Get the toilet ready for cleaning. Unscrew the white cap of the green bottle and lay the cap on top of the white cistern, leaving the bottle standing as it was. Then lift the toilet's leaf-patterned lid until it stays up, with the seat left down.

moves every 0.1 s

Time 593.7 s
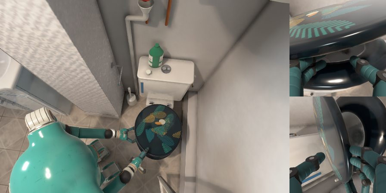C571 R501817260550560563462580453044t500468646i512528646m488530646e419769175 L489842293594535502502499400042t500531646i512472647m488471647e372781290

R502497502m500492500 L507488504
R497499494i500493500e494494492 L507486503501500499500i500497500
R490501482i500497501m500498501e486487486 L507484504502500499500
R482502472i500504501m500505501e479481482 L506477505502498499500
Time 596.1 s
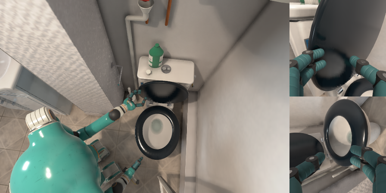C571 R491817245551557564465582455046t500468646i512531647m488531647e407757164 L497782353573525564566500425044t500531646i512467647m488471647e390780279

L500500503i500503500
hold
hold
hold
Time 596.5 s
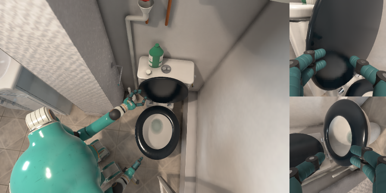C571 R491817245551557564465582455046t500468646i512531647m488531647e407757164 L497782353572525565567500426043t500531646i512470647m488471647e391780279

hold
L498500496t500503500i500498500m500497500
L494500491t500511500i500489500m500488500
L490500484t500515500i500485500m500484500e484500494
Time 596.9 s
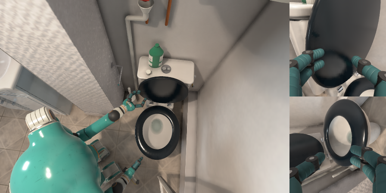C571 R491817245551557564465582455046t500468646i512531647m488531647e407757164 L495782350572525565567500426055t500537646i512465647m488465647e390780277

L486501479e476501497
L482501474e472499494
L480501470e471497489
L481501471e473496487
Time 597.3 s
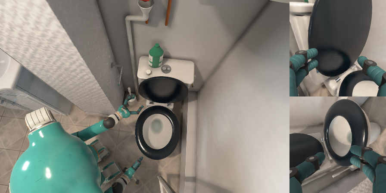C571 R491817245551557564465582455046t500468646i512531647m488531647e407757164 L488782339572525565567500426073t500546646i512455647m488455647e378779274

L484501475t500501500e477496491
L489500482e482498497
L493500489e488499500
L496500495
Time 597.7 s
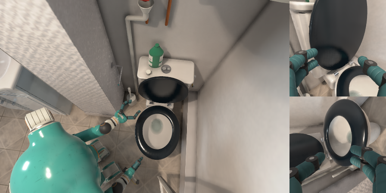C571 R491817245551557564465582455046t500468646i512531647m488531647e407757164 L483782332572525565567500426074t500546646i512455647m488455647e371778271

L499500499
hold
hold
hold
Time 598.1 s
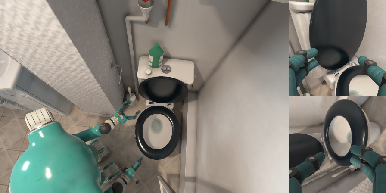C571 R491817245551557564465582455046t500468646i512531647m488531647e407757164 L483782332572525565567500426074t500546646i512455647m488455647e370778271

hold
hold
hold
hold
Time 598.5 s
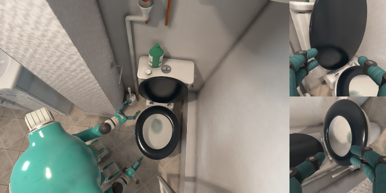C571 R491817245551557564465582455046t500468646i512531647m488531647e407757164 L483782332572525565567500426074t500546646i512455647m488455647e370778271

done
